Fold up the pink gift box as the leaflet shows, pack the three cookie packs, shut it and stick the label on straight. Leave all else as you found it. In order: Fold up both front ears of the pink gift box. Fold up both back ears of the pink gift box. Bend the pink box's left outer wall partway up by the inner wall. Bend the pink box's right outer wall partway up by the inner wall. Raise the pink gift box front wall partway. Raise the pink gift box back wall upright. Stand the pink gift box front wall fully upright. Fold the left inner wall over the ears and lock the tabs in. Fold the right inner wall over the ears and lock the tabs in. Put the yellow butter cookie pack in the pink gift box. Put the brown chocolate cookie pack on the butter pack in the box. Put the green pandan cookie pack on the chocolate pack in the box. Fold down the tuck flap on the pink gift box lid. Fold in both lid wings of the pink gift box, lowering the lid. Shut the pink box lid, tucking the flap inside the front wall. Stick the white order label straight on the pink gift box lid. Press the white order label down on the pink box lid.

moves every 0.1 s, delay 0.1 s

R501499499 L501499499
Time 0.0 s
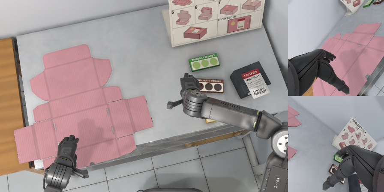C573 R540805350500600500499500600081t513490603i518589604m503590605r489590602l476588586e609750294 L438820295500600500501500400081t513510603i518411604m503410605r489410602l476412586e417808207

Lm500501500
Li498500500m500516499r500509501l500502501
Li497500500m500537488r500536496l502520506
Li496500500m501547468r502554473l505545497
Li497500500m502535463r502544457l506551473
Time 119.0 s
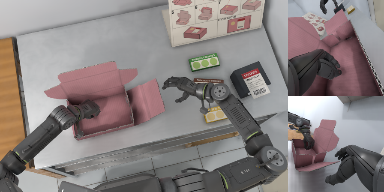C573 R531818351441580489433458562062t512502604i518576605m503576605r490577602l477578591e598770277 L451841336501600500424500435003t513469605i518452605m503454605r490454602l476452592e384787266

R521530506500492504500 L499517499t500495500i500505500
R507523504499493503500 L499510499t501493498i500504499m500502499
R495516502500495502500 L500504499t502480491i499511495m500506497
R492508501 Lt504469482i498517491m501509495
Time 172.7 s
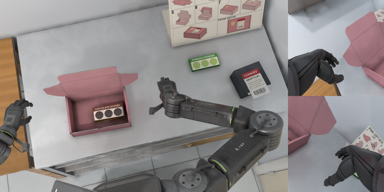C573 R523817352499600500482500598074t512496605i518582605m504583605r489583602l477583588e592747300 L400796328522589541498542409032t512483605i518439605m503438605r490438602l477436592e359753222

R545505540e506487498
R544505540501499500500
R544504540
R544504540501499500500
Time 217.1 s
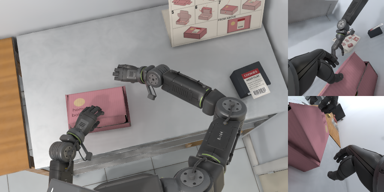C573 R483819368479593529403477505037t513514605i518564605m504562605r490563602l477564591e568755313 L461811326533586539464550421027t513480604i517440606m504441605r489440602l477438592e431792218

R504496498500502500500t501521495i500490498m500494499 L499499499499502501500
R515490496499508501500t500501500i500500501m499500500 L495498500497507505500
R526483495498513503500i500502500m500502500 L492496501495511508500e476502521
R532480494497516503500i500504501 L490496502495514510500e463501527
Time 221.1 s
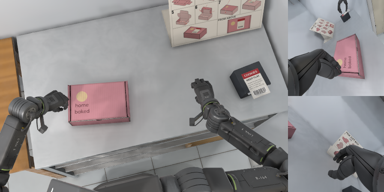C573 R551808350493595530478469593032t513517604i518561605m504562605r490562602l477564591e605741264 L427806334500600500423500436000t513467604i518456606m504455605r489456602l477455592e383774252

L499500499t500497499i500503499m500501500
Lt502486494i499509496m500503498
R499499498 Lt503478489i499513494m500506497
R498499498 Lt502487495i499508497m500503498
Lt501498500i501503499m500501500
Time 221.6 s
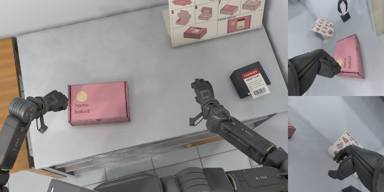C573 R551808350493595530478469593032t513517604i518561605m504562605r490562602l477564591e605741264 L427806334500600500423500436000t512463603i517458605m503458605r489458602l477456592e383774252

Lt502499500i502503499m501500500
Lt501499499
Lt501498499
R500499499501500500500 Li500503499m500501500
R504501494507499503500
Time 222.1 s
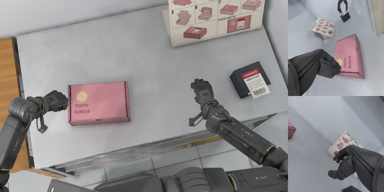C573 R551807349493595530478469593032t513517604i518561605m504562605r490562602l477564591e605741264 L427806334500600500423500436000t512465604i518457606m504458605r489458602l477456592e383774252

R509503487514498505500
R515506481520497506500
R518507478523497506500
R519508477523497507500
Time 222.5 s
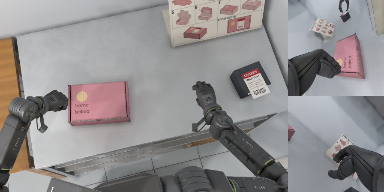C573 R553808347487590542478456587032t513517604i518561605m504562605r490562602l477564591e602750250 L427806335500600500423500436000t512465604i518457606m504458605r489458602l477456592e383774252

R518509477523496507500
R517510478523496507500
R516510479523496507500
R516510479523497507500
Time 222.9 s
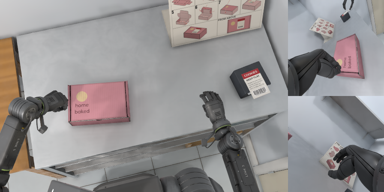C573 R560810341478574564479433571032t513517604i518561605m504562605r490562602l477564591e581769228 L427806334500600500423500436000t512465604i518457606m504458605r489458602l477456592e383774252

R516510480523497507500
R516509480523497508500
R516508481523496507500
R512506485517497505500
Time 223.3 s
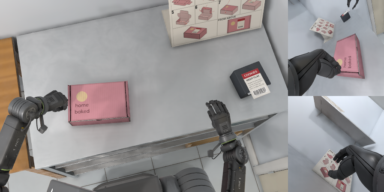C573 R564813335470555578482416552032t513517604i518561605m504562605r490562602l477564591e564780226 L427806334500600500423500436000t512465604i518457606m504458605r489458602l477456592e383774253

R507503492510498503500 Lt501497499
hold
hold
hold
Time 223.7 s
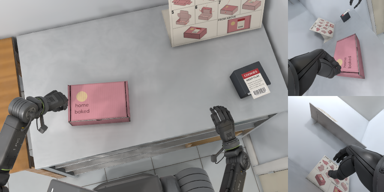C573 R568814331465537586486407534032t513517604i518561605m504562605r490562602l477564591e561783230 L427806334500600500423500436000t512465604i518457606m504458605r489458602l477456592e383774252

hold
hold
hold
R500500500
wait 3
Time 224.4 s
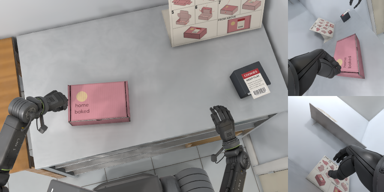C573 R568814331465537586486407534032t513517604i518561605m504562605r490562602l477564591e561784230 L427806334500600500423500436000t512465604i518457606m504458605r489458602l477456592e383774252

hold
Li499504499 B500495500
B500485500
B501472500
Li500503499 B501461499
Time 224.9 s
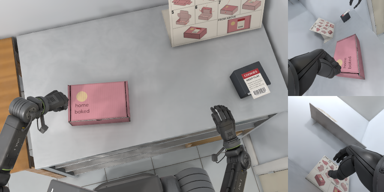C573 R569814332465537586486407534032t513517604i518561605m504562605r490562602l477564591e564784231 L428807335500600500423501436000t512465604i518457606m504458605r489458602l477456592e386774253

B501452499
B501445499
B501440499
B500439499
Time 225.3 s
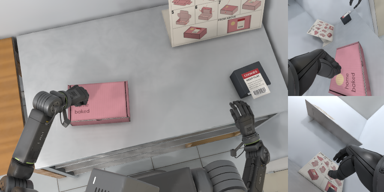C573 R590814337465537586486407534032t513517604i518561605m504562605r490562602l477564591e583784236 L449806340500600500423500436000t512465604i518458606m504458605r489458602l477456592e405774258

B501441499
B501445500
B501452500
B500461499
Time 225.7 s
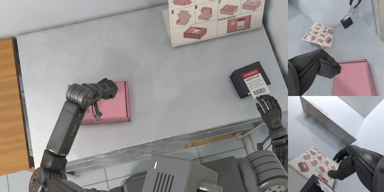C573 R616815343465537586487407534032t513517604i518561605m504562605r490562602l477564591e608783241 L475806346500600500423500436000t512465604i518458606m504458605r489458602l477456592e430774265

B500472499
B500485500
hold
hold
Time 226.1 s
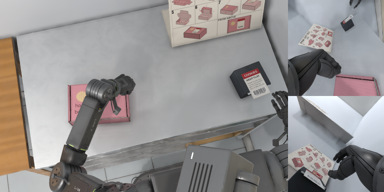C573 R629815346465537586487407534032t513517604i518561605m504562605r490562602l477564591e620783244 L488806350499600500423500436000t512465604i518458606m504458605r489458602l477456592e442774267

hold
hold
Li500502499
hold
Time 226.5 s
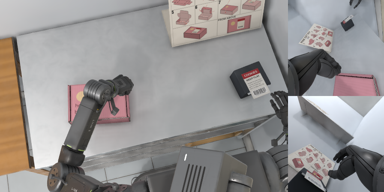C573 R627814345465537586486407534032t513517604i518561605m504562605r490562602l477564591e620784244 L486807349500600500423500436000t512465604i518458606m504458605r489458602l477456592e442774268

hold
hold
hold
Lt500497499
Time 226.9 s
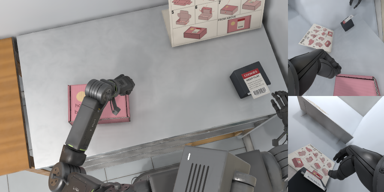C573 R628814345465537586486407534032t513517604i518561605m504562605r490562602l477564591e620784244 L487806349500600500423500436000t512465604i518459605m504458605r489458602l477456592e442774268

hold
Li499500500
R500501499 Li500499500
R498512498
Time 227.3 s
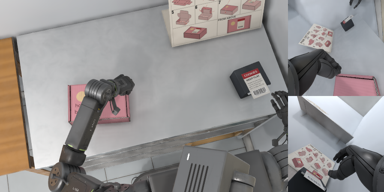C573 R628814345465537586486407534032t513517604i518561605m504562605r490562602l477564591e620784244 L487806349500600500423500436000t511466604i518459605m504458605r489458602l477456592e442774268

R497525497
R496535496500501500500
R496538496
R497528497 Lt501497499
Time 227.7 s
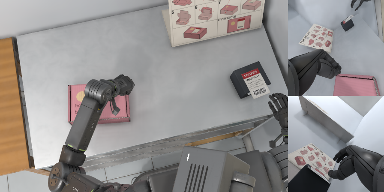C573 R627822345465537586487407534032t513517604i518561605m504562605r490562602l477564591e619785248 L486806349500600500423500436000t512466604i518459605m504458605r489458602l477456592e442774268

hold
R500504499499500499500
R500500499
hold
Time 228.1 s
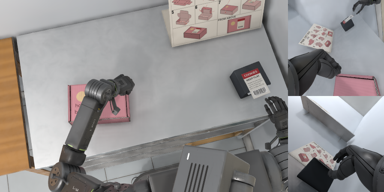C573 R626829344466537586487407534032t513517604i518561605m504562605r490562602l477564591e618787252 L487806349500600500423500436000t512466604i518459605m504458605r489458602l477456592e442774268

R499500500
R497503508
R494505517t500503500i500497500m500498500r500498500l500498500
R492505520t500506500i500494500m500496500r500495500l500495500
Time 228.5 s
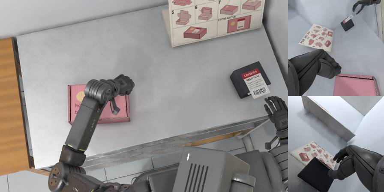C573 R626829345466538586486407535032t513517604i518561605m504562605r490562602l477564591e618787253 L486806349500600500423500436000t512466604i518459605m504458605r489458602l477456592e442774268

R493503519m500496500l500495500
R493502516m500496500r500496500l500496500 Lt500498499
R494501514t500505499i500497499m500499500
R496500510t500501500i500500499m500499500
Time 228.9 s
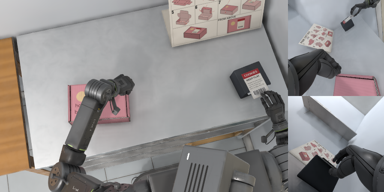C573 R623831352466538586486407535022t513523605i518556606m504558605r490557602l477559592e617789259 L487806349500600500423500436000t512466604i518459605m504458605r489458602l477456592e442774268

Rt500499500i500501500m500498500
hold
Rm500499500
hold
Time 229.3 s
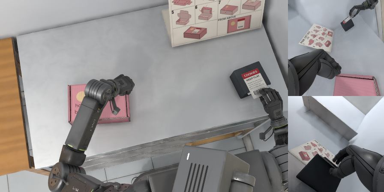C573 R622831355466538586486407535021t513523604i518556605m504556605r490556602l477558592e617789261 L487806349500600500423500436000t511466604i518459605m504459605r489458602l477456592e442774268

Rt500502500i500498500m500498500r500498500l500498500
Rt500504500i500495500m500496500r500495500l500495500
Rt500504500m500496500
Rt500504500i500495500m500496500r500495500l500495500
Rt500504500i500495500m500496500r500495500l500496500
Rt500504500i500495500m500495500r500495500l500496500
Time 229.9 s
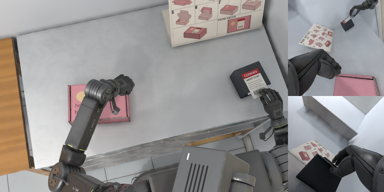C573 R622831355466538586486407535013t513526604i518552605m504552605r490552602l477553592e617789261 L486806349500600500423500436000t511466604i518459605m504459605r489458602l477456592e442774268

Rt500504500i500495500m500495500r500495500l500495500 Lt501497499
Rt500504500i500494500m500495500r500495500l500495500
Rt500504500i500497500m500495500r500496500l500495500
Rt500504500i500500499m500501500r500497500
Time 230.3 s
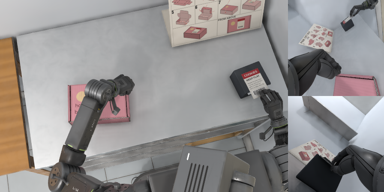C573 R622831355466538586486407535002t513531604i518546606m504546605r490545602l477547592e617789261 L487806349500600500423500436000t512466603i518459605m504459605r489458602l477456592e442774268

Rt500504500i500499499m500499499r500499500l500498500
R500501499t500508497i499493498m500496498r500498499l500495500
Rt501516493i499488496m500494498r501496498
Rt502522489i499484494m500493497r501495498
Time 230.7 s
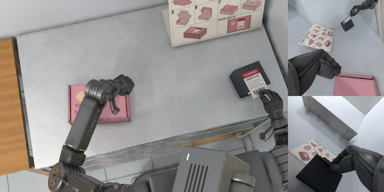C573 R622831355466537586486407535000t513533605i518545606m503546605r489544603l477543592e617789261 L486806349500600500423500436000t512466603i518459605m504459605r489458602l477456592e442774268

hold
hold
Rt503520491
Rt503519491
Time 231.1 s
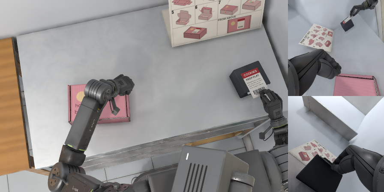C573 R622831355466537586486407534000t512535604i514544606m503545605r490543603l477540592e616789261 L486806349500600500423500436000t512466603i518459605m504459605r489458602l477456592e442774268

R502499495
R503496492
R505494488
R506493485
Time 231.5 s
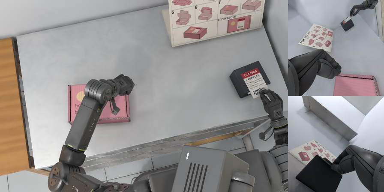C573 R622830355466537586486407534000t512535604i514544606m503544605r490543603l477540592e617789260 L486807350500600500423500436000t512466603i518459605m504459605r489458602l477456592e442774268

R507486483
R506479484
R505473485t502518491i502484493
R505471485 Li500501499
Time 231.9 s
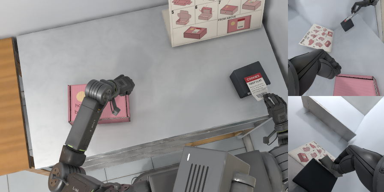C573 R624827350466538586486407535000t513536603i514543606m503543605r490540601l477540592e618787253 L487806349500600500423500436000t512466603i518459605m504459605r489458602l477456592e442774268

R505471485e501491474
R505471484t500518492i499487495 Lt501497499
R496470488e503488476
R486468494e504487476
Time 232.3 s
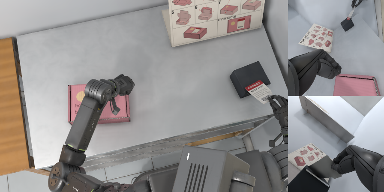C573 R626816345466538586486408535000t514536603i518543606m503544605r490539601l477540592e619784243 L487806349500600500423500436000t512466603i518460605m504459605r489458602l477456592e442774268

R478467498e503487478
R475466499e505487480
R474466499e504487482 Li500499500
R475468499 Lt500497499
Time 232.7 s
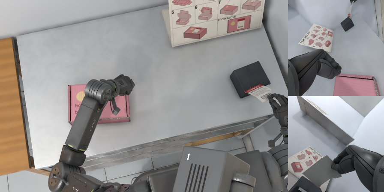C573 R620805343466538586486408535000t513536604i517543606m503544605r490539601l477540592e620779235 L487806349500600500423500436000t512466603i518460605m504459605r489458602l477456592e442774268

R482477499
hold
hold
hold
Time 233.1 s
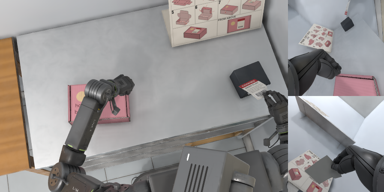C573 R613796343466538586486407535000t513536604i517543606m503544605r490539601l477540592e621776231 L486806349500600500423500436000t511466603i518460605m504459605r489458602l477456592e442774268

hold
R500499499 B500502500
R500499499t499518491 B500509500
B500521500
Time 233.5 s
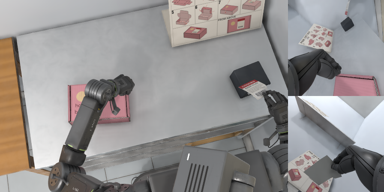C573 R613796343466538586486407535000t513536604i517543606m503544605r490539601l477540592e620776231 L486806349500600500423500436000t511466603i518460605m504459605r489458602l477456592e442774268

B500533500
B500542501
B499550501
B499557501
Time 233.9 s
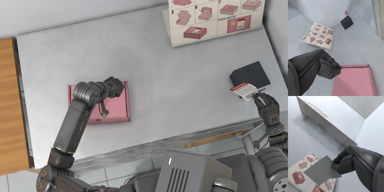C573 R601796340466538586486407535000t513536603i517543606m503544605r490539601l477540592e608776228 L474806346500600500423500436000t511466603i518460605m504459605r489458602l477456592e429774264

B500562501
B500564501
B499563500
B499561500
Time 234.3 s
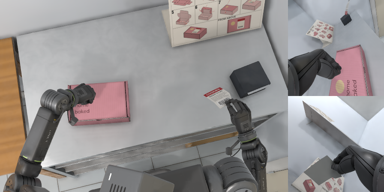C573 R575796334466538586486407535000t513536603i517543606m503544605r490539601l477540592e583776222 L448806340500600500423500436000t511466603i518460605m504459605r489458602l477456592e404774258

B500557501
B500550501
B500542501
B500532500
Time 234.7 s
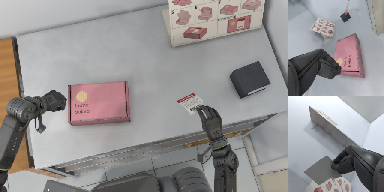C573 R550796328466538586486407535000t513536603i517543606m503544605r490539601l477540592e559776216 L423806334500600500423501436000t511466603i518460605m504459605r489458602l477456592e380774252

B500521500
B500510500
hold
hold
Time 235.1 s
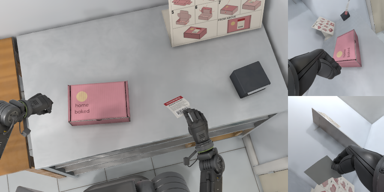C573 R540796326466538586486407535000t513536603i517543606m503544605r490539601l477540592e549776214 L413807332500600500423500436000t511466603i518459605m504459605r489458602l477456592e370774250

Rt499517492m501494497
hold
hold
Re506497500
